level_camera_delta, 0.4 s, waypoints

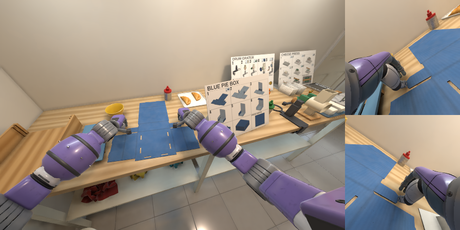R 50 487 506, -5 95 30, -16 -31 94, 15, tips 13 32 124, 21 62 126, 4 62 125, -12 63 122. L -272 488 451, -6 95 31, 16 31 -94, 15, tips 13 -33 124, 21 -62 125, 4 -62 125, -12 -63 122. Base. Camera 507, 0 66 75, 100 0 0

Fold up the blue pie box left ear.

R498492499501500500502t505498500i500500500m500500500r500500500 L503490502500500499503t505503501i500500500r500500500 B500500500
